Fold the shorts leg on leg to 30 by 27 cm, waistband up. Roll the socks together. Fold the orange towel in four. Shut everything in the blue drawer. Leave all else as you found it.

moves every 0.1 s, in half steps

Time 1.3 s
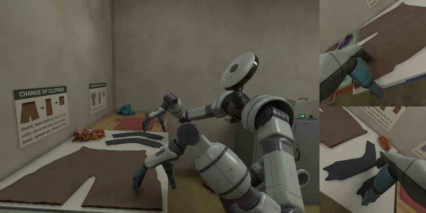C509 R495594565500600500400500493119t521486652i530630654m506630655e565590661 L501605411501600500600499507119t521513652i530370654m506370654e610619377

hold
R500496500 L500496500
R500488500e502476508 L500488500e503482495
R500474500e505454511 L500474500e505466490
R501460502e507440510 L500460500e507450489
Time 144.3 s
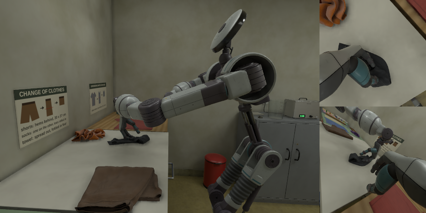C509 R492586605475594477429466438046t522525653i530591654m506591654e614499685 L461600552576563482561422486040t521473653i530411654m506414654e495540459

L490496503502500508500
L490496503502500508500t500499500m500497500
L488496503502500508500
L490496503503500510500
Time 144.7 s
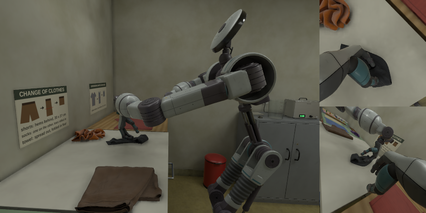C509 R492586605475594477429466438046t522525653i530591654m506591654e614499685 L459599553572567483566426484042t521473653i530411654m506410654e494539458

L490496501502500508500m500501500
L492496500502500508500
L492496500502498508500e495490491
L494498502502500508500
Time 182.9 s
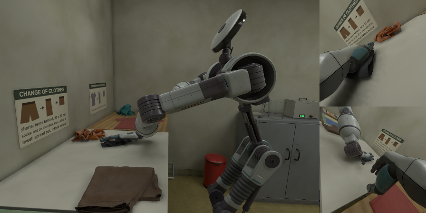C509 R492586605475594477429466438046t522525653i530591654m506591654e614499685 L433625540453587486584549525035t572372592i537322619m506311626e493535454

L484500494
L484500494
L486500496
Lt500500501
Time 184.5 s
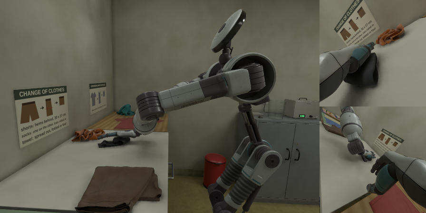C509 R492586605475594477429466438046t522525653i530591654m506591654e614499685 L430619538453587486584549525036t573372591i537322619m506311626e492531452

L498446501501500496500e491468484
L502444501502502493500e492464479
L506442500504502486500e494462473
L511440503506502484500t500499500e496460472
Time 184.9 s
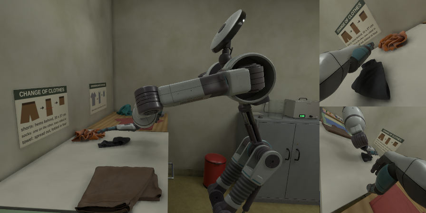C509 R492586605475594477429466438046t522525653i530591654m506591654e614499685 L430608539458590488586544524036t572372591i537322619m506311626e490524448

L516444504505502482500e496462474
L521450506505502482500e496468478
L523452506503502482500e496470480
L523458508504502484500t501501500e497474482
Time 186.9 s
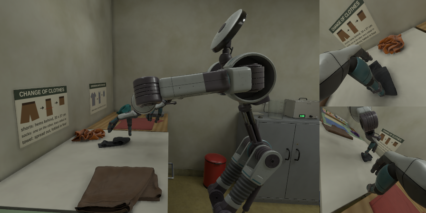C509 R492586605475594477429466438046t522525653i530591654m506591654e614499685 L438592541475597494594526524118t528510653i529375655m506369654e490514441

L499500498499502498500t496493501i500502500m500506501
L501502496501502496500m500509500
L502504493502504493500i500503499m500505500
L504510493502506491500i501503500m500504500
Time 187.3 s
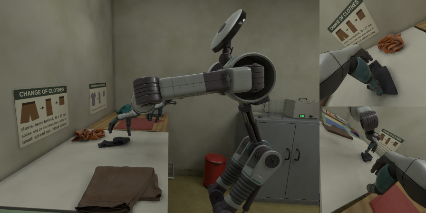C509 R492586605475594477429466438046t522525653i530591654m506591654e614499685 L439592540477597495595523523108t522506653i529377655m506377654e490514439

L502512493502506491500i501503500m500503500
L503516495502506491500t500502500m500501500
L501518496503506489500t500491502i500509501m500505500
L499520496503506489500t500503499i500501500m500501500
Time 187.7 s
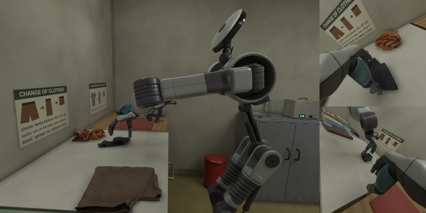C509 R492586605475594477429466438046t522525653i530591654m506591654e614499685 L439595539484599497597517519103t522504654i530382655m506380654e491515436

L499522496502504491500t500499499e502504491
L499524498502504493500t500503498e501504498
L498526499502502493500t500499500i500502500m500502500
L498526499502500493500t500485502i499511501m500506500
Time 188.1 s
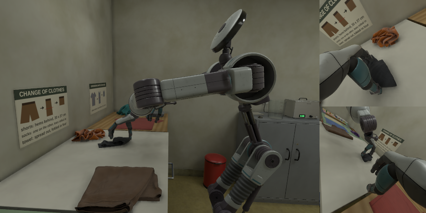C509 R492585605475594477429466438046t522525653i530591654m506591654e614499685 L439600539489599498598511516102t522503654i530382655m506381654e491516435

L500530500500500494500t499500500i500499500m499500500
L500526500501500496500t500503499
L498514501i500493499m500496500
hold
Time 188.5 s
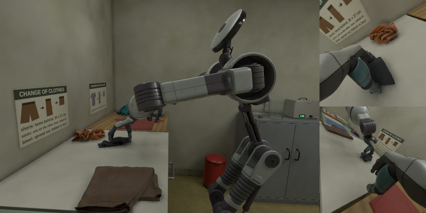C509 R492586605475594477429466438046t522525653i530591654m506591654e614499685 L439605539493600499598507517101t521502654i530382655m506381654e491519435

L500500500
hold
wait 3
L502500501
L509500502t500497500i500503500m500504500
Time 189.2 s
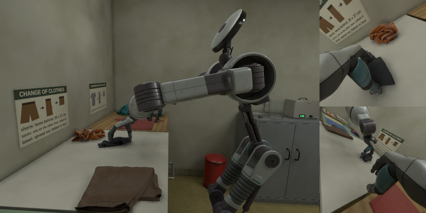C509 R492586605475594477429466438046t522525653i530591654m506591654e614499685 L439605539493600499598507517102t522503653i530381655m506381654e491519435

L516500504499500502500t500496500i500504500m500505500
L520502503499500504500t500496500i500504500m500505500
L520502504499500504500t500496500i500504500m500505500e499498502
L518502503499500502500t500496500i500505500m500505500
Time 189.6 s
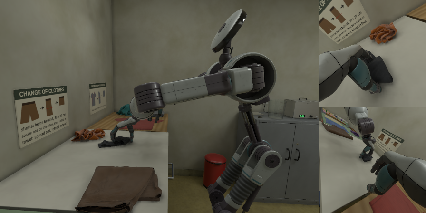C509 R492586605475594477429466438046t522525653i530591654m506591654e614499685 L443605539490600498598510517093t522499653i530386655m506386654e492520435

L516500504499500502500t500496500m500505500
L511502501499500504500t500496500i500505500m500505500
L509502502499502504500t499496500i500505500m500505500
L506502500499500504500t500496500i500505500m500505500
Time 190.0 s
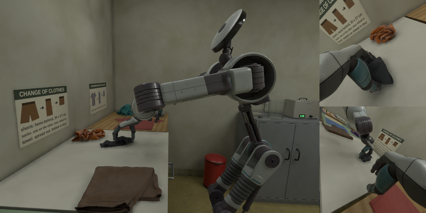C509 R492586605475594477429466438046t522525653i530591654m506591654e614499685 L445605540488599498598512516083t522495653i530391655m506391654e491520436

L506502500497500505500t499496500i500505500m500505500
L506504500498500507500t499496500i500505500m500505500
L504504501498500507500t499496500i500505500m500505500
L504506501500500506500t500496500i500505500m500505500
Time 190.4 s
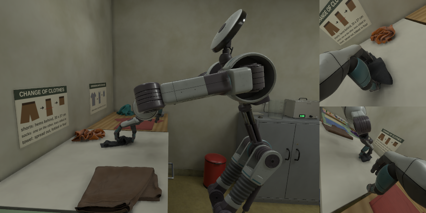C509 R492586605475594477429466438046t522525653i530591654m506591654e614499685 L446605540484599497597516516072t522490653i530397655m506398655e491520436

L504506499498500507500t500496500i500505500m500505500
L504506499498500507500t500496500i500505500m500505500
L504508499498500507500t500495500i500505500m500505500
L502508501498500507500t499495500i500505500m500505500
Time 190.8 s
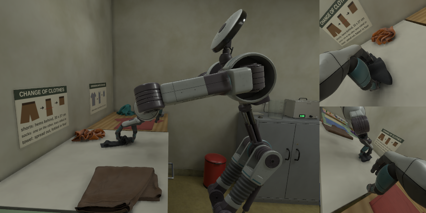C509 R492586605475594477429466438046t522525653i530591654m506591654e614499685 L447604540481598497597519516064t522488653i529403655m506404655e491521437

L502508499498500507500t500494500i500505500m500505500
L502510499498500507500i500505500m499505500
L501510498498500509500t500494500i500505500m499505500e498500507
L500510500498500509500t500494500i500505500m500505500
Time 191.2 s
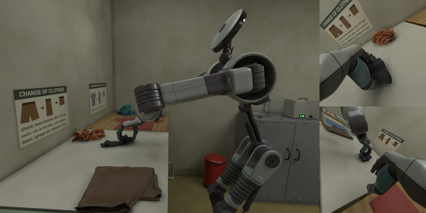C509 R493586605475594477429466438046t522525653i530591654m506591654e614499685 L448604540478597497596523516055t521485653i529409655m506410655e491521437

L500510500498500509500t500494500i500505500m500505500
L500510500496500507500t500494500i500505500m500505500
L499510498496500507500t500494500i500506500m500505500
L498510499498500509500t500495500i500506500m500505500
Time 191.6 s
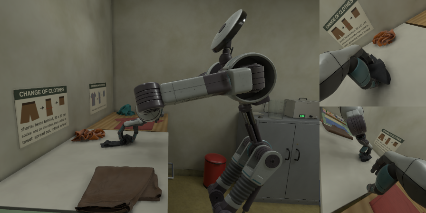C509 R492586605475594477429466438046t522525653i530591654m506591654e614499685 L448604541474597496595526515045t521480653i529415655m506416655e491521438

L499510498498498509500t500495500i500506500m500505500
L499510498498498509500t500495501i500506500m500505500
L500510500498500507500t500495501i500506500m500506500
L499510498498500507500t500495501i500506500m500506500
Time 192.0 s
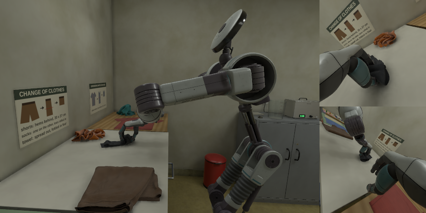C509 R492586605475594477429466438046t522525653i530591654m506591654e614499685 L449604541470595495594531516031t521473653i529422655m506422655e491522439

L498510499498500507500t500494500i500507500m500506500
Lt500493500i500507500m500506500
Lt500493499i500507499m500506499
Lt500494500i500508499m500506499
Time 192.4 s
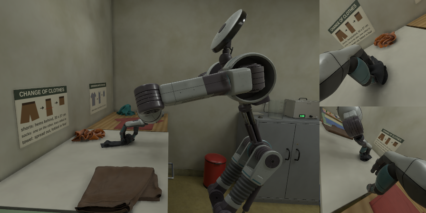C509 R492586605475594477429466438046t522525653i530591654m506591654e614499685 L448604541467594495593533515018t521467653i529429655m506429655e491522439

Lt500494500i500508499m500506499
Lt500499500m500506500
Li500502499m500506500
Lm500507499
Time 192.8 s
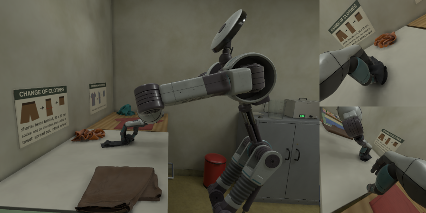C509 R492585605475594477429466438046t522525653i530591654m506591654e614499685 L448604541467594495593533515014t521466654i530432656m505433656e491522440

Lt501489498i500508498m501504498
Lt502475493i499518493m501507495
Lt504463487i499526489m501511493
Lt504460485i499527488m501513493
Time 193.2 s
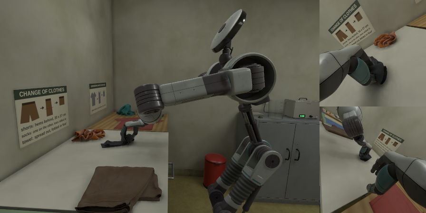C509 R492586605475594477429466438046t522525653i530591654m506591654e614499685 L448605541467594495593534515010t521464653i529434655m506435655e491522440

hold
Li499526488
Lt505461484i499527487m501513493
Lt505460484i499528487m501514493
hold
L499504498499500498500i498528487
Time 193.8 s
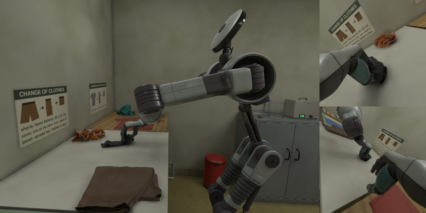C509 R492586605475594477429466438046t522525653i530591654m506591654e614499685 L448605541467594495593534515008t521463653i529435656m505436655e491522440

L498500499501498489500m502514493
L496496499503496482500t505459484i499528487
L493492498503496476500e498486488
L493492498505496474500i498528487e498484488
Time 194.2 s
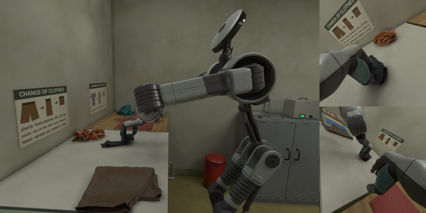C509 R492586605475594477429466438046t522525653i530591654m506591654e614499685 L448604540476597496595524517008t521464654i530436655m506436655e491521438

L493488498504496472500
L491488498506496471500
L491488498505496469500t505458484m501514493
L491490497507494467500
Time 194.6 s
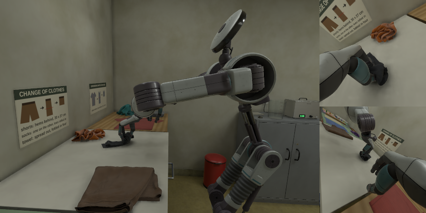C509 R492586605475594477429466438046t522525653i530591654m506591654e614499685 L448602540493600498598507520007t521464654i530437655m507437655e491519436

L488490495509494466500e502494491
L486492494511492466500e502496491
L484492494511492466500e502500493
L484496494510492464500e501506498
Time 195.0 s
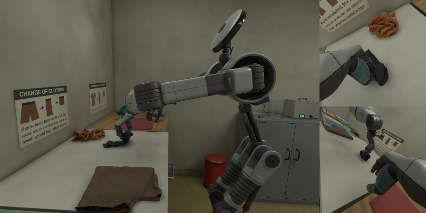C509 R492586605475594477429466438046t522525653i530591654m506591654e614499685 L446600539520598505594480526007t521465654i530438655m510437655e491519434

L482496495510494464500
L483498492511492466500t505456483
L483500492511492466500
L483502492511494466500
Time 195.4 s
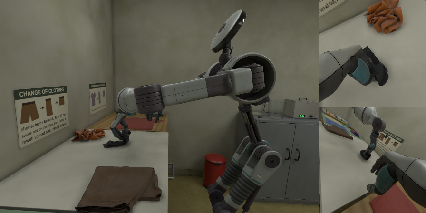C509 R492586605475594477429466438046t522525653i530591654m506591654e614499685 L444599539542589514585455528007t521465654i530438655m510437655e492521434

L483504492511494467500
L483508491512494469500
L482510489510494472500
L482510489511494474500
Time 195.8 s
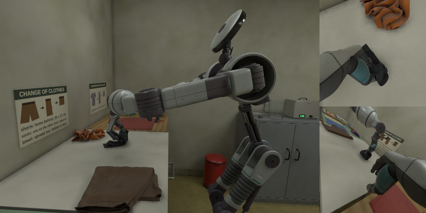C509 R492586605475594477429466438046t522525653i530591654m506591654e614499685 L441600537560577522572436527007t521465654i530438655m510437655e492526437

L485510492509494474500
L487512491510494476500e500514521
L486510494508496479500
L488510493508496483500
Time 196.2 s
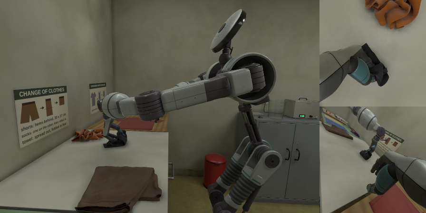C509 R492585605475594477429466438046t522525653i530591654m506591654e614499685 L438601536571564530559423525007t520465654i530438655m510437655e492529441

hold
hold
L499498498
hold
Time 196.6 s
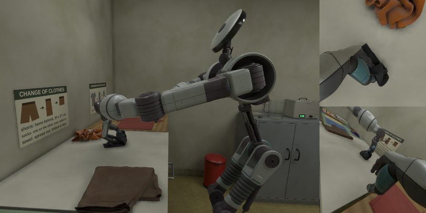C509 R492586605475594477429466438046t522525653i530591654m506591654e614499685 L438602536573561531556421524007t520465654i530439655m510437655e493530442

L499500498499500498500
L500500500
L500500500500500500500t505459485i499522490m497512494
L500498500499500502500t503476493i500501499m496499498
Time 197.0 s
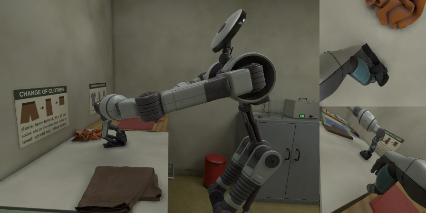C509 R492586605475594477429466438046t522525653i530591654m506591654e614499685 L438602536573561531556420524007t520465654i529439655m510437655e493530442

L498494501497500505500t501501498i500478501m496478500
L498492501496500507500t501515499i500471501m498471500
L498494499496500507500t501520500i500470498m499475499
L498494499496500507500t501517500i500480497m499478498
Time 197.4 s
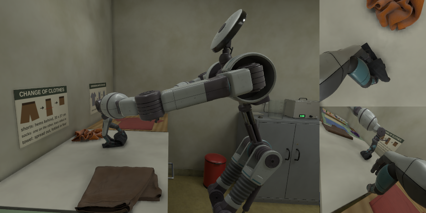C509 R492586605475594477429466438046t522525653i530591654m506591654e614499685 L437600535570565530559424526043t521475653i529411656m506414654e492528441

L498496499497498509500t500505500i500492499m499481499
L498498499497500509500m499484500
L496498499497500509500m499488501
L496498499497500509500t500499500i500501500
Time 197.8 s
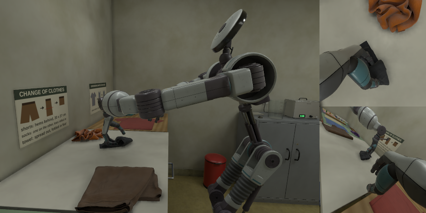C509 R492586605475594477429466438046t522525653i530591654m506591654e614499685 L437599535566570528564429528059t521481653i529403655m505400653e492526440

L495498497495500510500i500502500m500494501
L497498497495500510500m500498501
L495496497495500512500m501500501
L496496499497500511500m501502501
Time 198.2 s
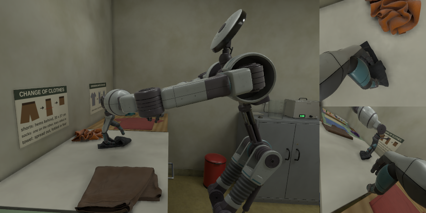C509 R492586605475594477429466438046t522525653i530591654m506591654e614499685 L436599535561575526569434531060t521480653i529404655m505396654e492525438

L496494499497500511500m501504501
L496496499495500510500m500506500
L496496499495500510500m500506500e496484495
L496496499495500510500
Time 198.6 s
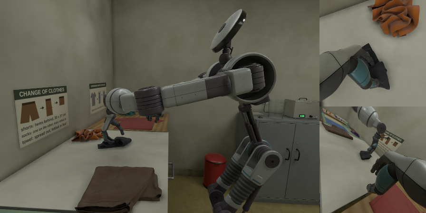C509 R492586605475594477429466438046t522525653i530591654m506591654e614499685 L434598534554581523574441533057t521480653i529405655m506402654e492522437

L498496499497500509500
L498496499497500509500m500501500
L497498497497500509500
L497498497497500509500
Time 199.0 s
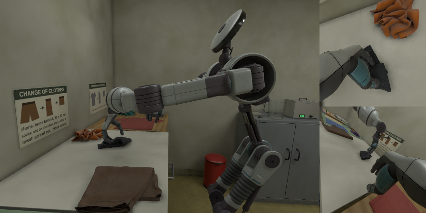C509 R492586605475594477429466438046t522525653i530591654m506591654e614499685 L434598534549585521578447534056t521480653i529405655m506404654e491521436

L496498499497500509500
L496500499496500507500
L498500499497500505500
hold
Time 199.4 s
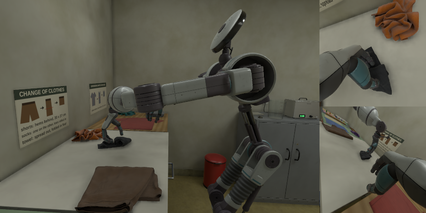C509 R492586605475594477429466438046t522525653i530591654m506591654e614499685 L433598533544588519580452535056t521480653i529405655m506404654e491520435

hold
hold
L503488503498502507500t500497500i500503500m500503500
L506476507494506514500t500495500i500505500m500505500
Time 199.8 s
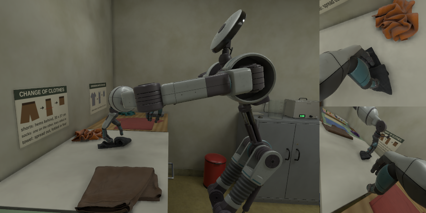C509 R492586605475594477429466438046t522525653i530591654m506591654e614499685 L433596534541589517582455535053t521479653i529406655m506406654e491519435

L509468510492508521500m500505500
L511470509492510523500t500496500i500505500m500505500
L513474509491510526500t500497500e498470492
L517482508492510528500m500501500e498472494
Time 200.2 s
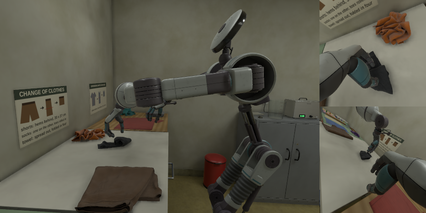C509 R492586605475594477429466438046t522525653i530591654m506591654e614499685 L434591535526596509591472532043t522474653i529412655m506411654e491514433

L523490508490512530500t501487498i500508499m500504499
L531498507490512530500t500499500i501500500m500501500
L538502508491512532500t500494499i500504499m500503499
L542502506493514531500t499505501i500496501m500499501
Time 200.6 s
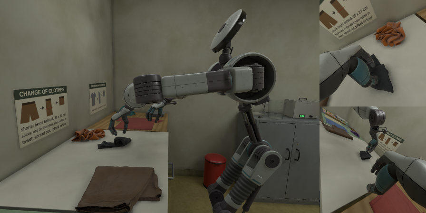C509 R492586605475594477429466438046t522525653i530591654m506591654e614499685 L440590536505600502597495525034t522468652i530415654m506413654e491511432

L543502504493514531500e500494494
L542506502493512531500e499494498
L541514504493512531500i500499500m500499500
L539524505494510529500
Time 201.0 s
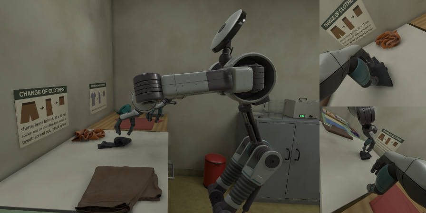C509 R492585605475594477429466438046t522525653i530591654m506591654e614499685 L446591536485599498597515517040t521472653i530412655m506412655e491511431

L533536505495510526500
L523544501497508524500e500528515
L513552502497504520500e501530516
L509556502498502513500e501534518
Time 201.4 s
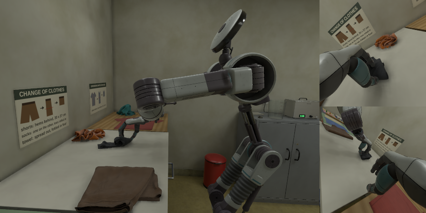C509 R492586605475594477429466438046t522525653i530591654m506591654e614499685 L451601537467594496594533511040t521472653i530412655m506412655e491516434

L504538501
L500516500
hold
hold
hold
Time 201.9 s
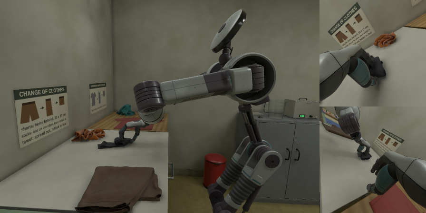C509 R492586605475594477429466438046t522525653i530591654m506591654e614499685 L451604537466594496593534510040t521472653i530412655m506412655e491519435

hold
L498502499t500498500i500503500m500502500
L496502499t500495500i500506500m500505500
L493504498t500495500m500505500
L493504498t500495500i500506500m500505500
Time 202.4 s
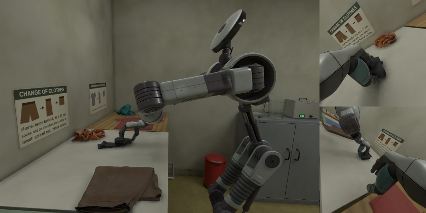C509 R492586605475594477429466438046t522525653i530591654m506591654e614499685 L450604537466594496593534510031t521468653i530417655m506416655e491519435

L493504498t500496500i500506500m500505500
L494502500t500496500i500506500m500505500
L494504500t500496500i500506500m500505500
L494504500t500496500i500506500m500505500
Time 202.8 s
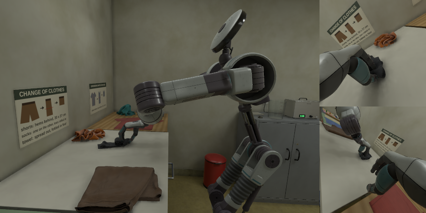C509 R492586605475594477429466438046t522525653i530591654m506591654e614499685 L449605537466594496593534510020t522463653i530424655m506422655e491520435

L493504498t500496500i500507500m500505500
L491504498t500496500i500507500m500505500
L491504498t500495500i500507499m500506500
L492506500t499495500i500508499m500506500
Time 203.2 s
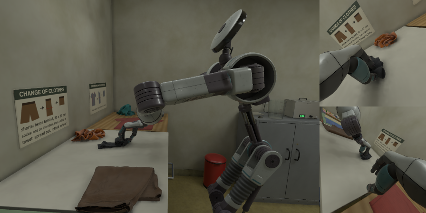C509 R492586605475594477429466438046t522525653i530591654m506591654e614499685 L447605536466594496593534510010t522460654i530431655m506427655e491520435

L494506500t499494499i500508499m500506499
L494508500t500494499m500506499
L493508498t500498500i500506499m500501500
L493510498t501485496i500511496m500504498
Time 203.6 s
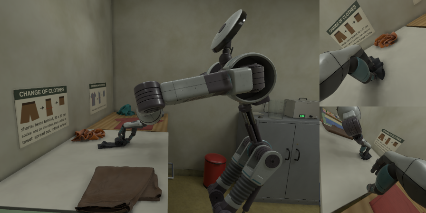C509 R492586605475594477429466438046t522525653i530591654m506591654e614499685 L446605536466594496593535510006t521459654i530435656m506431655e492520435

Lt503471489i499519491m500509496
Lt505461483i498526487m501512494
hold
Li498526488
hold
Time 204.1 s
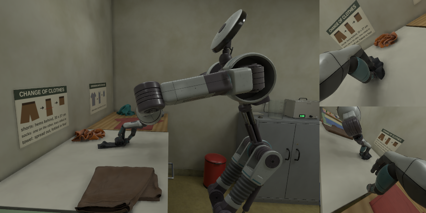C509 R492586605475594477429466438046t522525653i530591654m506591654e614499685 L446605536466594496593535510000t522455653i531435656m507435652e492520434

hold
Li497527487m500509496
hold
hold
Lt504464484
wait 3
R497496509502502499500 L510502505501498496500e498496507
R494492516 L522496512502496493500e498496513
R494488523501502498500 L533494519502494491500e497500520
